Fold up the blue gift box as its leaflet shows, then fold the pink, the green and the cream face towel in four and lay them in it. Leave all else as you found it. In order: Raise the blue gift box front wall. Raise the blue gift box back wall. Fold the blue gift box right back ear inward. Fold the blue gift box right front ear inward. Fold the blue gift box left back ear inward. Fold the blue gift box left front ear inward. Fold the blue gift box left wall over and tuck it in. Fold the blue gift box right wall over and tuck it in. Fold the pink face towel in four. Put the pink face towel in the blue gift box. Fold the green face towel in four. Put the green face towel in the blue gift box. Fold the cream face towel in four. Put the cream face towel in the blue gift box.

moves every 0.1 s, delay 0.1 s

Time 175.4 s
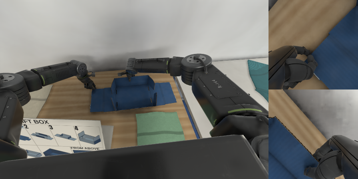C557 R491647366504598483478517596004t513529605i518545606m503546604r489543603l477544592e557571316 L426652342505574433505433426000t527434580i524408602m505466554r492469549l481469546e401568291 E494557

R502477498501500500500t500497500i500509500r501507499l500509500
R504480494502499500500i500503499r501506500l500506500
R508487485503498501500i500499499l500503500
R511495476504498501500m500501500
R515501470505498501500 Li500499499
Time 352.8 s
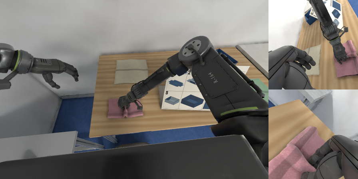C557 R484659316500600500401500490009t514521605i517542605m503543606r489538603l477574592e554557320 L435580309500600500417500444055t513495604i518427605m503427605r489426602l477426592e371547240 E494557

hold
R501500499l500499500
R501498499
R501496499
R501493499l500499500
R501490499
R501486499
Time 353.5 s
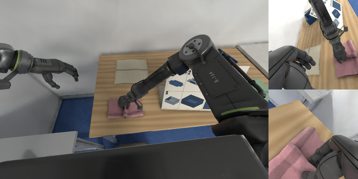C557 R484657315500600500401500490008t514522605i517542605m503542605r489538603l477572592e554556320 L435580309500600500417500444055t513495604i518427605m503427605r489426602l477426592e371547240 E494557

R502483499l500499500
R502481499
R502478498
R502474498l500499500
R502471498
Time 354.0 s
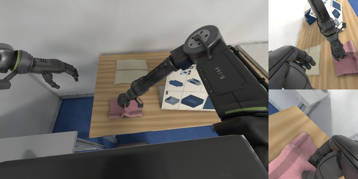C557 R484649315500600500401500490008t514522605i517542605m504542605r489538603l477571592e555550320 L435580309500600500417500444055t513495604i518427605m503427605r489426602l477426592e371547240 E494557

R502469497
R503467497
R503467497
R504467497
R504467496
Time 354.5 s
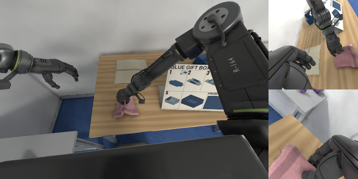C557 R485636315500600500400500490008t514522605i517542605m504543605r489538603l477570592e556537319 L435580309500600500417500444055t513495604i518427605m503427605r489426602l477426592e371547240 E494557

R504469496
R504472496
R504476497
R503480497
R503486497
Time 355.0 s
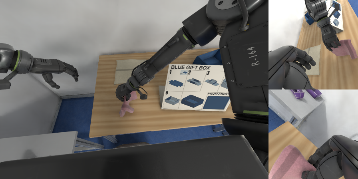C557 R486624314499600500400500490008t514522605i517542605m504543605r489538603l477570592e555523315 L435580309500600500417500444055t513495604i518427605m503427605r489426602l477426592e371547240 E494557

R502492498
hold
hold
hold
hold
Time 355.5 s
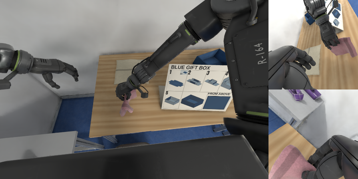C557 R486621313500600500401500490008t514522605i517542605m504543605r489538603l477570592e554518313 L435580309500600500417500444055t513495604i518427605m503427605r489426602l477426592e371547240 E494557

hold
hold
hold
hold
hold
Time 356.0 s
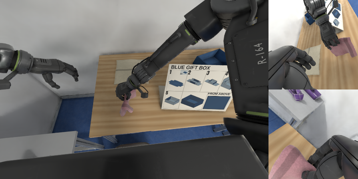C557 R486621313500600500401500490008t514522605i517542605m504543605r489538603l477570592e554518313 L435580309500600500417500444055t513495604i518427605m503427605r489426602l477426592e371547240 E494557

hold
hold
hold
hold
hold
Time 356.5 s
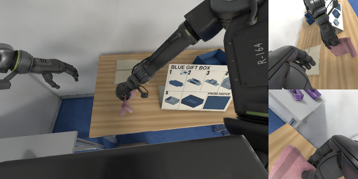C557 R486621313500600500401500490008t514522605i517542605m504543605r489538603l477570592e554518313 L435580309500600500417500444055t513495604i518427605m503427605r489426602l477426592e371547240 E494557

hold
hold
hold
hold
hold
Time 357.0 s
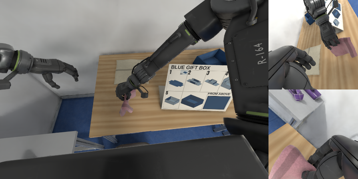C557 R486621313500600500401500490008t514522605i517542605m504543605r489538603l477570592e554518313 L435580309500600500417500444055t513495604i518427605m503427605r489426602l477426592e371547240 E494557

hold
hold
hold
R504494498
R507488498
R511482497e505482490
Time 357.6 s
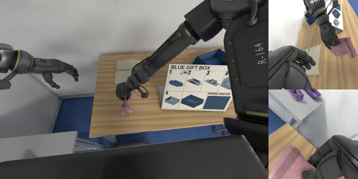C557 R486621313500600500401500490008t514522605i517542605m504543605r489538603l477570592e554518313 L435580309500600500417500444055t513495604i518427605m503427605r489426602l477426592e371547240 E494557

R513480496e511482489
R516478495e517482488
R517476495e520482487
R520475495e524482486
R521474495500500499500e527484485
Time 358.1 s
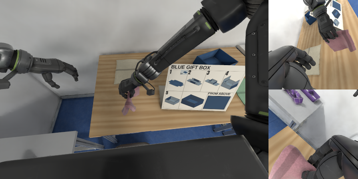C557 R492612312499600500401499490008t514522605i517542605m504543605r489538603l477570592e560510308 L435579309500600500417500444055t513495604i518427605m503427605r489426602l477426592e371547240 E494557

R523474494e531486484 L501500499
R525475494e534489482
R526476493e538492481
R527476493e540495480
R527477492e541499479
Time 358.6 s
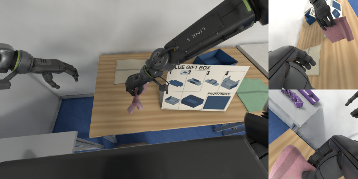C557 R501601310500600500400500490008t514522605i517542605m504543605r489538603l477570592e574504301 L435580309500600500417500444055t513495604i518427605m503427605r489426602l477426592e371547240 E494557

R528478492e542502478
R527481491e541506478
R526482492e539509478
R524484493e536511479
R523486493e533512480
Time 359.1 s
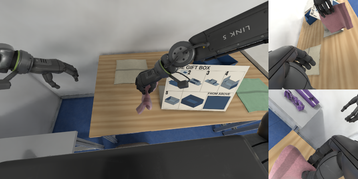C557 R512592307500600501400500490008t514522605i517542605m504543605r489538603l477570592e592505291 L435580309500600500417500444055t513495604i518427605m503427605r489426602l477426592e371547240 E494557

R520488493e529513482
R517490494e524512484
R511493496
R506496498
hold
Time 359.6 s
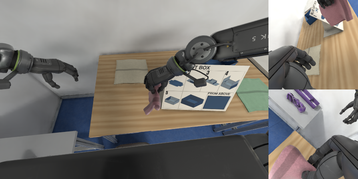C557 R520587305500600500400500490008t514522605i517542605m504542605r489538603l477570592e604510283 L435580310500600500417500444055t513495604i518427605m503427605r489426602l477426592e371547240 E494557

hold
hold
hold
hold
hold
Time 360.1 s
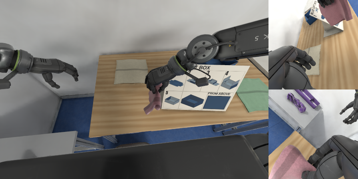C557 R521587304500600500400500490008t514522605i517542605m504542605r489538603l477570592e604510283 L435580310500600500417500444055t513495604i518427605m503427605r489426602l477426592e371547240 E494557

hold
hold
hold
hold
hold
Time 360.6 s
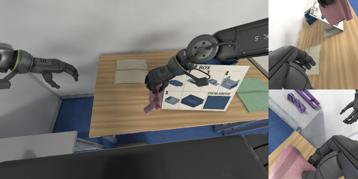C557 R521587304500600500401500490008t514522605i517542605m504542605r489538603l477570592e604510283 L435580310500600500417500444055t513495604i518427605m503427605r489426602l477426592e371547240 E494557

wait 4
B500498500
B499492500
B498485500
B498478500
B497471500
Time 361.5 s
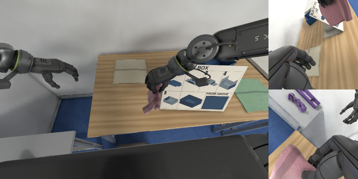C557 R521587304500600500400500490008t514522605i517542605m504542605r489538603l477570592e605510283 L436580310500600500417500444055t513495604i518427605m503427605r489426602l477426592e371547240 E494557

B496464500
R502500499 B495458500
B495453500
B495447501
B494442501
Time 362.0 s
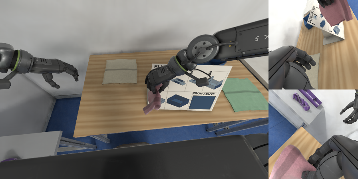C557 R521587304500600500400500490008t514522605i517542605m504542605r489538603l477570592e602510283 L435580310500600500417500444055t513495604i518427605m503427605r489426602l477426592e368547240 E494557

B493438500
B493435500
B493432500
B492430501
B492428501
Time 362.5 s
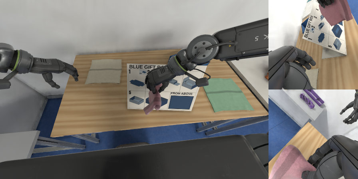C557 R521587304500600500401500490008t514522605i517542605m504542605r489538603l477570592e604510283 L435580310500600500417500444055t513495604i518427605m503427605r489426602l477426592e371547240 E494557

B492427500
B492427500
B492428500
B493430500
B493432500
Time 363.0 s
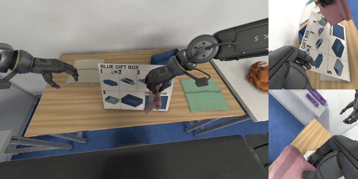C557 R521587304500600500401500490008t514522605i517542605m504542605r489538603l477570592e600510283 L435580310500600500417500444055t513495604i518427605m503427605r489426602l477426592e367547240 E494557

B493435501
B493438501
B494442500
B494447500
B495453500
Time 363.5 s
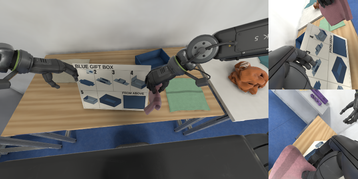C557 R520587304500600500401500490008t514522605i517542605m504542605r489538603l477570592e601510283 L435579310500600500417500444055t513495604i518427605m503427605r489426602l477426592e367547240 E494557

B496459500
B496465500
B497471500
B498478500
B499485500
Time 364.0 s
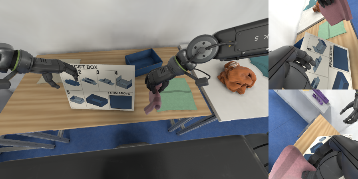C557 R520587304500600500401500490008t514522605i517542605m504542605r489538603l477570592e602510283 L435579310500600500417500444055t513495604i518427605m503427605r489426602l477426592e369547240 E494557

B499492500
B502496502
B510493507
B520486513
B530479519
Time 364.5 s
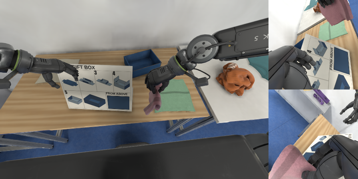C557 R521587305500600501401500490008t514522605i517542605m504542605r489538603l477570592e605510283 L435580310500600501417501444055t513495604i518427605m503427605r489426602l477426592e371547241 E494557

B539473523
B547468528
B551465531
B554464533
B555463533
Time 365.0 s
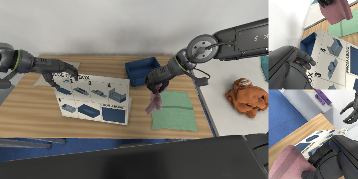C557 R520587305500600500400500490008t515522605i517542605m504542605r489538603l477570592e603510279 L435580310500600500417500444055t513495604i518427605m503427605r489426602l477426592e369547239 E494557

B553464532
B549466530
B544470527
B537475523
B528481517
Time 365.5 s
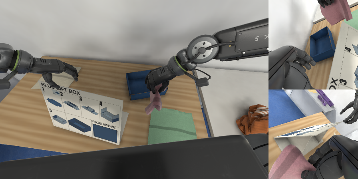C557 R520587304500600500400500490008t515522605i517543605m504542605r489538603l477570592e603510279 L435579309500600500417500444055t513495604i518427605m503427605r489426602l477426592e369547238 E494557

B517488511
B507495505
hold
hold
hold
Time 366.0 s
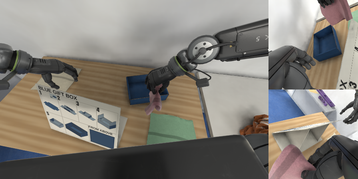C557 R521587304500600500400500490008t515522605i517543605m504542605r489538603l477570592e604510282 L435579309500600500417500444055t513495604i518427605m503427605r489426602l477426592e371547239 E494557

hold
hold
hold
hold
hold
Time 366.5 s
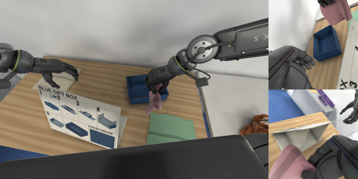C557 R521587304500600500400500490008t515522605i517543605m504542605r489538603l477570592e604510283 L435580309500600500417500444055t513495604i518427605m503427605r489426602l477426592e371547240 E494557

hold
hold
hold
hold
hold
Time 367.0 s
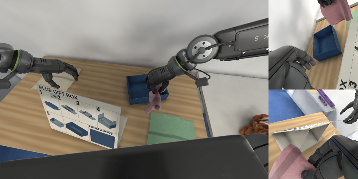C557 R521587304500600500400500490008t515522605i517543605m504542605r489538603l477570592e604510283 L435580310500600500417500444055t513495604i518427605m503427605r489426602l477426592e371547240 E494557

hold
hold
hold
hold
hold
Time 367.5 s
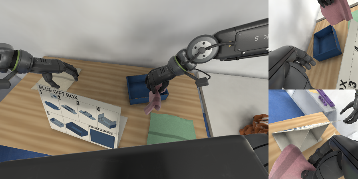C557 R521587304500600500400500490008t515522605i517543605m504542605r489538603l477570592e604510283 L435580310500600500417500444055t513495604i518427605m503427605r489426602l477426592e371547240 E494557

hold
hold
hold
hold
hold
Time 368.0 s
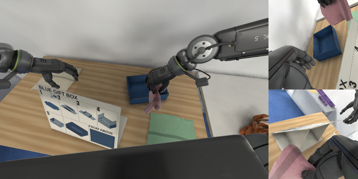C557 R521587304500600500400500490008t515522605i517543605m504542605r489538603l477570592e604510283 L435580310500600500417500444055t513495604i518427605m503427605r489426602l477426592e371547240 E494557

hold
hold
hold
hold
hold
hold
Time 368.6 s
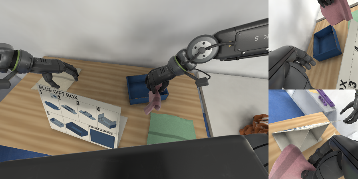C557 R521587304500600500400500490008t515522605i517543605m504542605r489538603l477570592e604510283 L435580310500600500417500444055t513495604i518427605m503427605r489426602l477426592e371547240 E494557

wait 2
R502500504
R504501509e505511504
R506502515500499500500e508518506
R507503517e509522508
R507504520500499500500e508522509
R507505521501499500500e506522509
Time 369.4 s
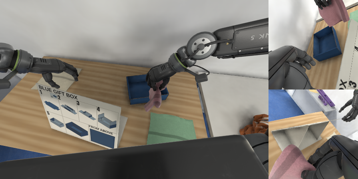C557 R522588309500600500401500489008t515522605i517543605m504542605r489538603l477570592e606515285 L435579310500600500417500444055t513495604i518427605m503427605r489426602l477426592e371547240 E494557

R507505523e503522510
R507506525501498500500e502522511
R507507526e502522511
R506508527500498500500e499522513
R506509528e496520514
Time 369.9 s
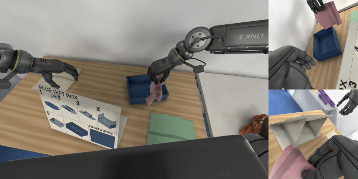C557 R525590319500600500401500487008t516522605i517543605m504542605r489538603l477570592e608524289 L435580310500600500417500444055t513495604i518427605m503427605r489426602l477426592e371547240 E494557

R505510529e494516514
R505511530501499500500
R504511530
R501511530
R500512530
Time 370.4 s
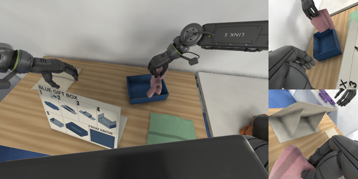C557 R527595332500600500401500485008t516522605i517543605m504542605r489538603l477570592e606531295 L435580309500600500417500444055t513495604i518427605m503427605r489426602l477426592e371547240 E494557

R498514529
R498515528
R500519525
R502522520
R504526514
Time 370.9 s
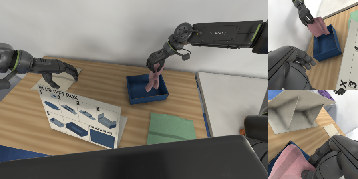C557 R526601345500600500401500485008t516522605i517543605m504542605r489538603l477570592e600535302 L435580309500600500417500444055t513495604i518427605m503427605r489426602l477426592e371547240 E494557

R506527509
R507528505
R508527503
R509525503
R510523502
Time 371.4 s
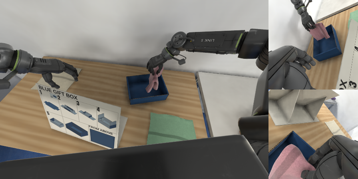C557 R528612350500600500401500485008t516522605i517543605m504542605r489538603l477570592e597542305 L435579309500600500417500444055t513495604i518427605m503427605r489426602l477426592e371547239 E494557

R511521502
R512518501
R512515500
R511513499
R507508499
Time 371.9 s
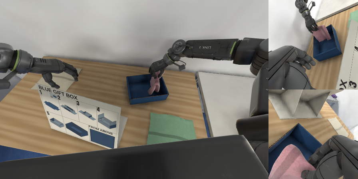C557 R533622351500600500401500485008t516522605i517543605m504542605r489538603l477570592e598547304 L435580309500600500417500444055t513495604i518427605m503427605r489426602l477426592e371547239 E494557

hold
hold
hold
hold
hold
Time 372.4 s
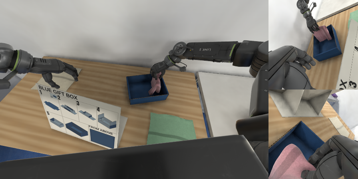C557 R535624351500600500401500485008t516522605i517543605m504542605r489538603l477570592e598548304 L435580309500600500417500444055t513495604i518427605m503427605r489426602l477426592e371547240 E494557

hold
hold
hold
hold
hold
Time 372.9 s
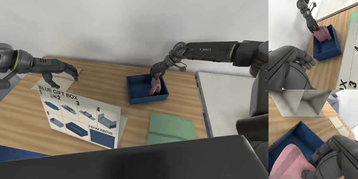C557 R535624351500600501401500485008t516522605i517543605m504542605r489538603l477570592e598548304 L435580309500600500417500444055t513495604i518427605m503427605r489426602l477426592e371547240 E494557

hold
hold
hold
R506500500500500499500
R511500501500500498500
R515499501500500496500
